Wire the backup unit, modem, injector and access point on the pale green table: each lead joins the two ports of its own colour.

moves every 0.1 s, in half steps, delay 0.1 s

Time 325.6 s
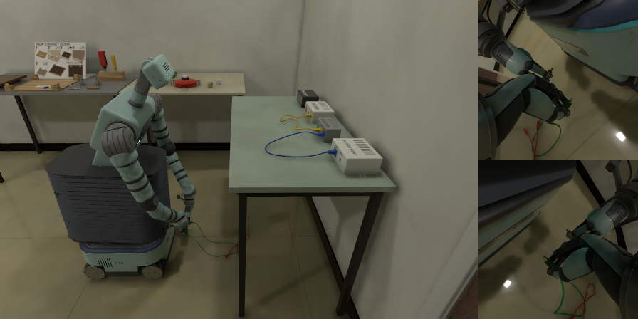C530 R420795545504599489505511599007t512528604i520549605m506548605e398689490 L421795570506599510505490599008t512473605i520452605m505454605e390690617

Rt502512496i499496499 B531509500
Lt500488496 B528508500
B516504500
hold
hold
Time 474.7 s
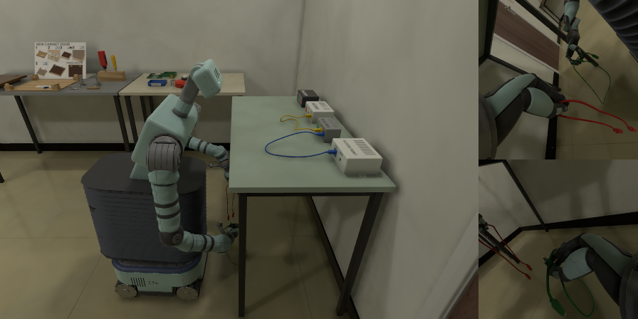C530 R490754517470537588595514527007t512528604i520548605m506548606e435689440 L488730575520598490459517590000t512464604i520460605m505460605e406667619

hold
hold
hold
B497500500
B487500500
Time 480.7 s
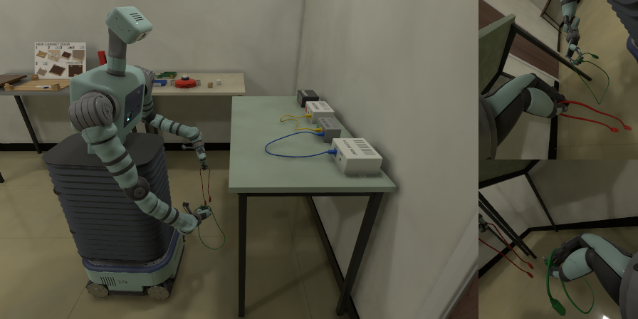C530 R453725518470538588595514526007t512528604i520548605m506548606e404648457 L451700576520598490459517590000t512464604i520460605m505460605e368637617

hold
hold
hold
hold
hold
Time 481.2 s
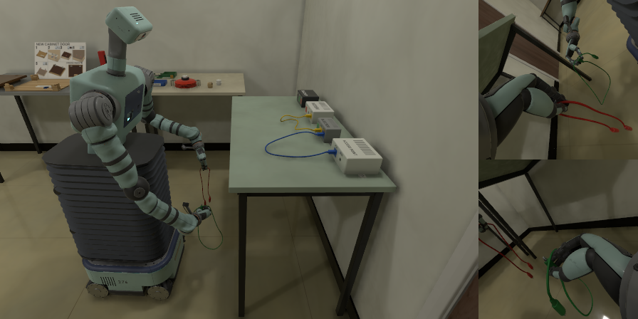C530 R453725518470538588595514526007t512528604i520548605m506548606e404648457 L451700576520598490459517590000t512464604i520460605m505460605e368637617

hold
hold
hold
hold
hold
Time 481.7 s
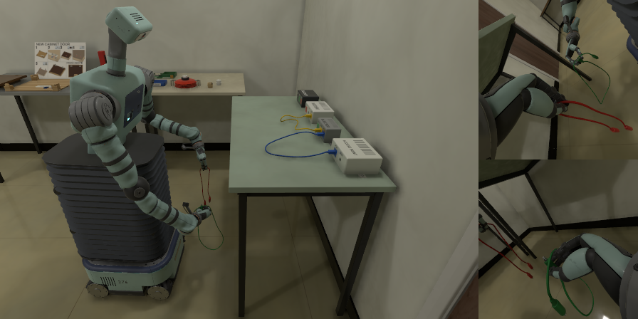C530 R453724518470538588595514526007t512528604i520548605m506548606e404648457 L451700576520598490459517590000t512464604i520460605m505460605e368637617

hold
hold
hold
hold
hold
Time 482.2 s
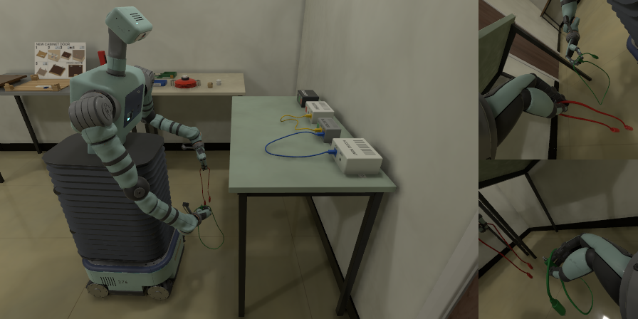C530 R453724518470538588595514526007t512528604i520548605m506548606e404648457 L451700576520598490459517590000t512464604i520460605m505460605e368637617

hold
hold
hold
hold
hold
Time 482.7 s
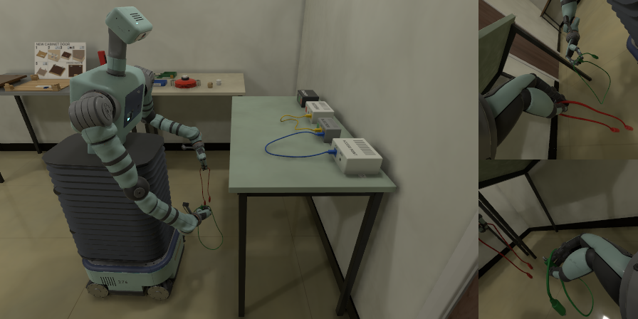C530 R453724518470538588595514526007t512528604i520548605m506548606e404648457 L451700576520598490459517590000t512464604i520460605m505460605e368637617

hold
hold
hold
hold
hold
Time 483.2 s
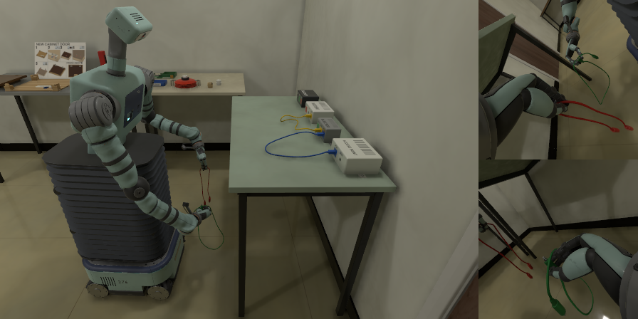C530 R453724518470538588595514526007t512528604i520548605m506548606e404648457 L451700576520598490459517590000t512464604i520460605m505460605e368637617

hold
hold
hold
hold
hold
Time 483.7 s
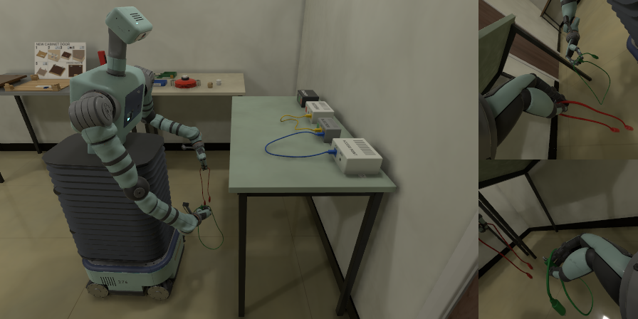C530 R453724518470538588595514526007t512528604i520548605m506548606e404648457 L451700576520598490459517590000t512464604i520460605m505460605e368637617

hold
R500488496 L500490500
R502478492 L502482502498500500500
R503462484502498500500 L502470504
R505446480502496502500 L504460506496502498500
R505434476504496502500 L506452508494504498500
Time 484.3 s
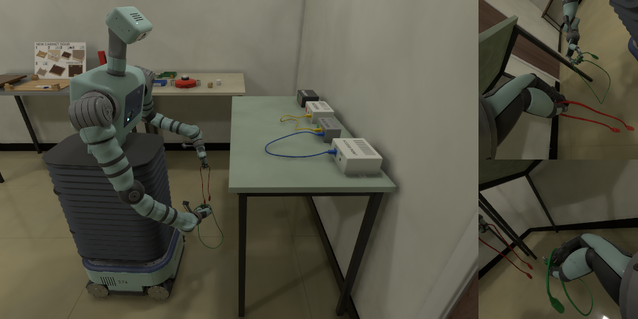C530 R454720516470537588595514527007t512528604i520548605m506548606e399650451 L451697576519597489459518589000t512464604i520460605m505460605e368636619

R507430474 L506448508
R507430474504498500500 L507446510496502500500
R507430474504496500500 L507446510494502500500
R507430474504496502500e509476437 L506448508494502498500e507484518
R507430474504496502500 L506448508494502498500e507486516
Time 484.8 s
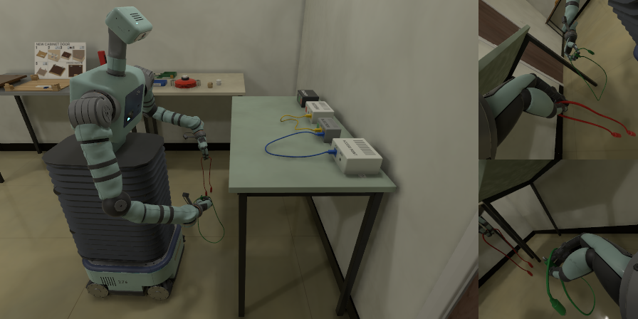C530 R455702509467535587594514530007t512528604i520548605m506548606e394647432 L453683579519597484462522590000t512464604i520460605m505460605e370630626

R507430474504496500500 L507448510494502498500
R507428476504496500500 L507448510494502500500
R507428476504496502500 L507448510494504500500
R507430474504496502500 L506446508494504498500
R507430476504496500500 L509446510494502498500
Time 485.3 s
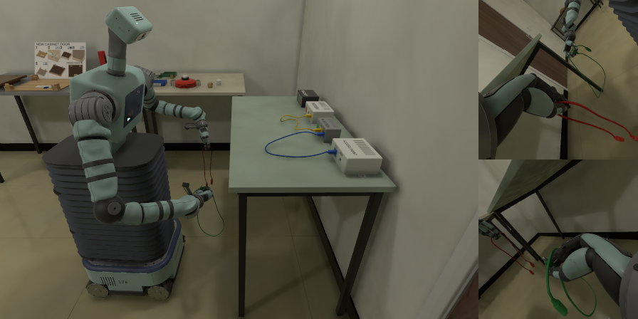C530 R457683502463533587593515534007t512528604i520548605m506548606e397639416 L456669581519596478464528589000t512464604i520460605m505460605e372625632

R507430476504496500500 L506448508494502498500
R505430478 L506446508494502498500
R503428482502498500500 L507444510494502498500
R503426484502496502500 L504444508494502498500
R503426484e520456467 L504442508492502496500
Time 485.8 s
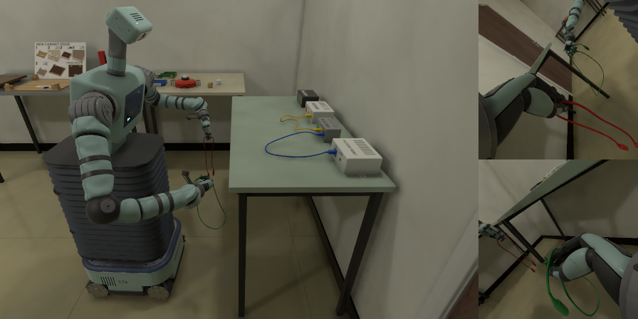C530 R459664496461531587592514536007t512528604i520548605m506548606e400629404 L458655584520594473466533588000t512464604i520461605m505460605e374618638

R501428484502496500500e516456469 L506442508492502496500
R501428486e515458473 L506442508494500496500
R503426486502496500500e513458475 L504442508494500496500
R503426486e513458477 L504442508492502498500
R501428484502496500500e511458477 L506442508492502498500
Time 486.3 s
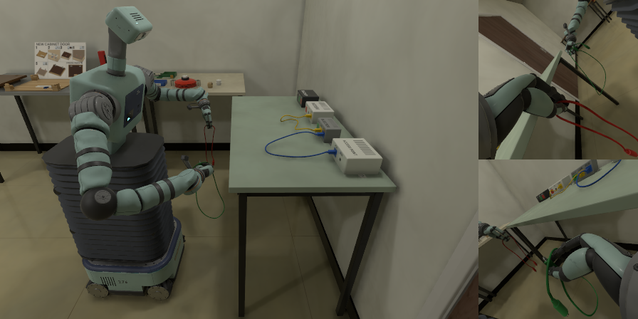C530 R460644492458530586591514539007t512528604i520548605m506548606e404616396 L460639586523591466468540586000t512464604i520461605m505460605e376612641

R501428484 L506444508492502496500
R501432486502498500500 L504446508494502496500
R501438488502498500500 L504452506494502498500
R500454492 L502464504496500498500
R500470494502498500500 L500478502496500498500
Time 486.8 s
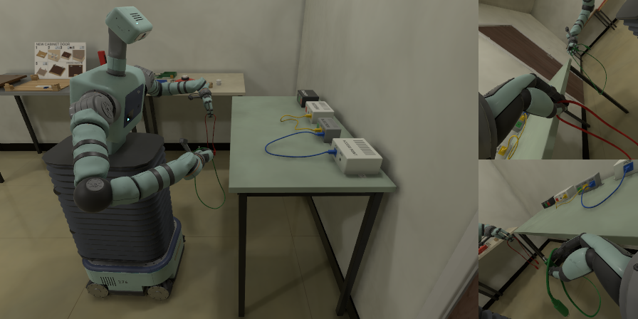C530 R461626488456530585590514541007t512528604i520548605m506548606e406604390 L462625588523589460471546584000t512464604i520461605m505460605e378607644

L500488500
R498494500 L500494500
R498496500
hold
hold
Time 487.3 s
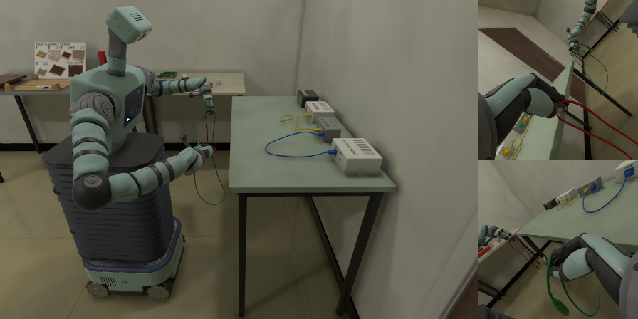C530 R461622487456529585590514542007t512528604i520548605m506548606e407602389 L463622588524588458471547583000t512464604i520461605m505460605e379606645

hold
L496498500
R498498498 L496498498
hold
hold
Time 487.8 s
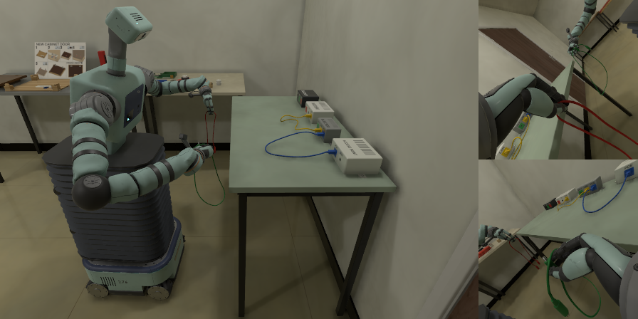C530 R461623487456529585590514542007t512528604i520548605m506548606e406602389 L462622588524588458471547583000t512464604i520461605m505460605e378607644

hold
R498494500 L498494500
R498486500e500496504 L498486500e502498498
R498478498e496490506 L496478500e502490496
R496470498e492482508 L496470500e500478496
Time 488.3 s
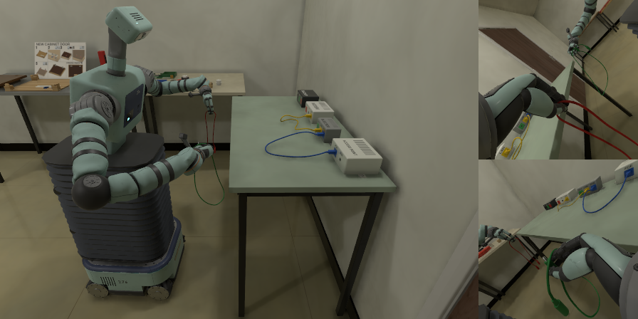C530 R461621487456529585590514542007t512528604i520548605m506548606e406602389 L463621588524588458471548583000t512464604i520461605m505460605e379606644

R494462500e491476511 L496462500502500498500e502468498
R496456500e493470512 L496454498e502460498
R498450500e493466510 L498450498e504458500
R500446500498500498500e495462510 L500446500e504456500
R500452498e495462510 L498450500e502456500
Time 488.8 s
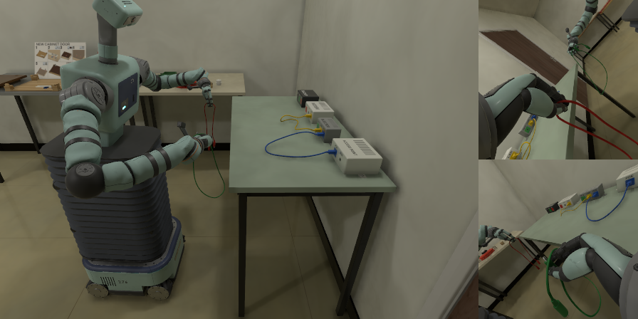C530 R460610487456529585590514542007t512528604i520548605m506548606e404594391 L462610588525588459471547583000t512464604i520461605m505460605e378597644

R498456500e493464510 L498456500e500458498
R498458500e493466510 L498458500e502460498
R498458498e495464510 L498456498e502460498
R498458498e494464508 L498456498e502460498
R498460500e494464508 L498458500e500462498
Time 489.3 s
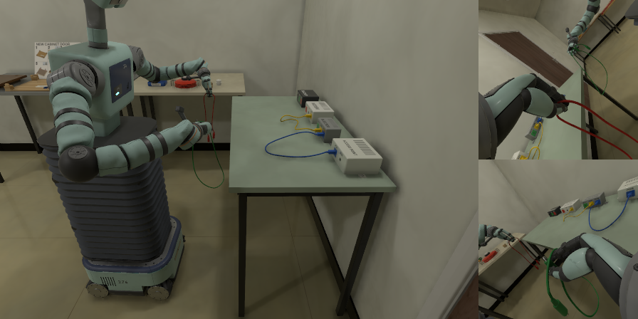C530 R460598487456530585590513542007t512528604i520548605m506548606e402583394 L462598588525588459471547583000t512464604i520461605m505460605e378585643

R498462500e495466510 L498462500e500462496
R498458500e495464510 L498458500e502460496
R498456498e496460508 L498454500e502458498
R498458498e496462508 L498458500e502460498
R498456498e496464508 L498458498e502460498
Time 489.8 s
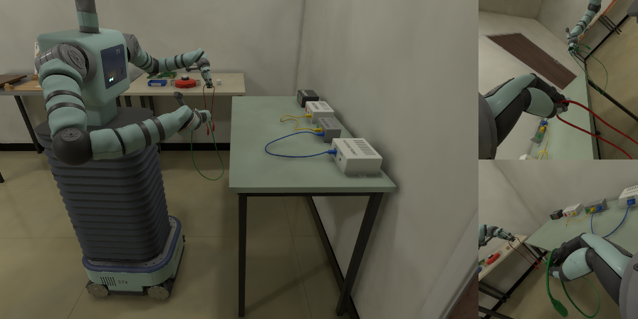C530 R460587487456530584590513542007t512528604i520548605m506548606e400573396 L462586588525588459471547583000t512464604i520461605m505460605e378574643

R498458500e496464508 L498458498e502460498
R498458500e498462508 L498456500e502460498
R500460500e498464508 L498458500e502462496
R500460498e496464508 L500458498e502462498
R498458498e496464506 L498458498e502460498
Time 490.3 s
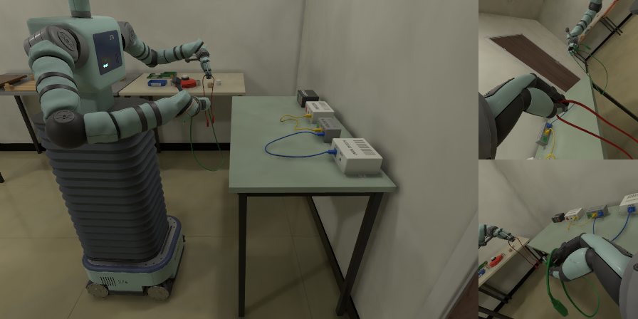C530 R461576487456530585590513542007t512528604i520548605m506548606e399563398 L462575588525588459471547583000t512464604i520461605m505460605e378563642

R498458500500500502500e498464506 L498460498e500460498
R498460500e498464506 L498460500e502462498
R498462498e496464506 L498460500e502464498
R498462498e496464506 L498460498e502462498
R498458500e496464506 L498460498500500502500e502460498
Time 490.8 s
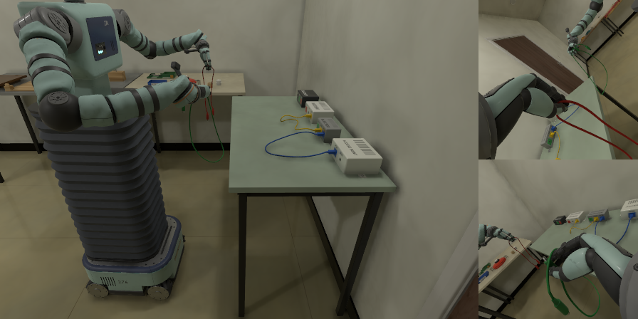C530 R461565487455529585590514542007t512528604i520548605m506548606e398552400 L462565588525588459471547583000t512464604i520461605m505460605e378552642

R498460500e496464506 L498460500e502460498
R498462498e496464506 L498460500e500462498
R498464498e496466506 L498464500e500464496
R498470498e496470508 L498470500e498466496
R498478500e496480506 L498478498e498476496
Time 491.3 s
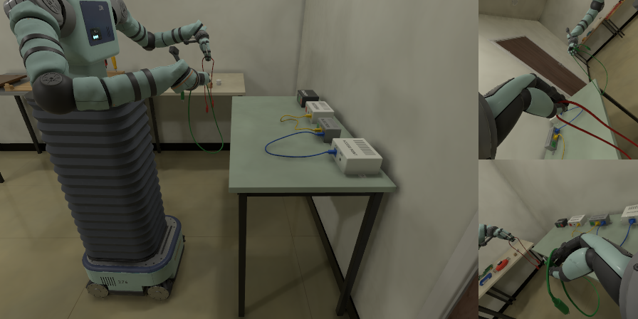C530 R461555487455529585590514542007t512528604i520548605m506548606e397542401 L462555588524588459471547583000t512464604i520461605m505460605e378541641

R498488500 L498488498e500490498
Le500498500
hold
hold
hold
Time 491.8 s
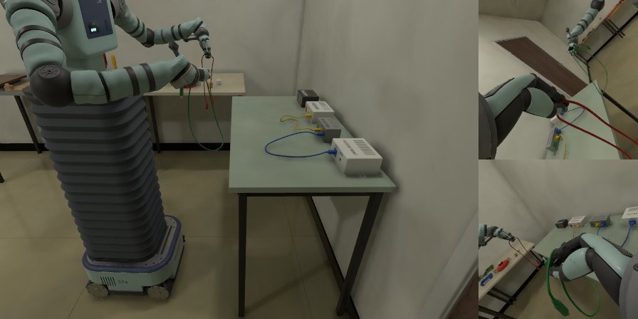C530 R461553487455529585589514542007t512528604i520548605m506548606e396540402 L463552588524588459471547583000t512464604i520461605m505460605e378538640

hold
B501501500
B505506500
B513514501
B521523502
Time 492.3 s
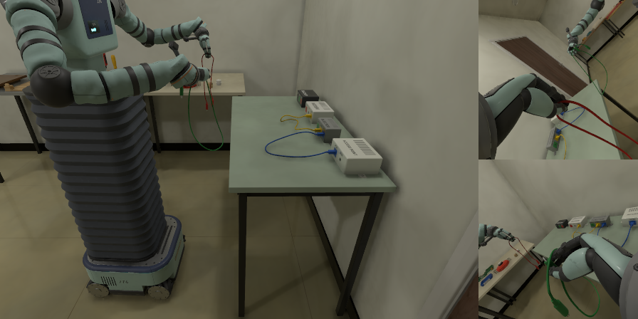C530 R461553488456529585590514542007t512528604i520548605m506548606e397540403 L463552588524588459471547583000t512464604i520461605m505460605e379538642

R509498512500500502500 B527531502
B533537502
B538542503
B541546503
B542547503
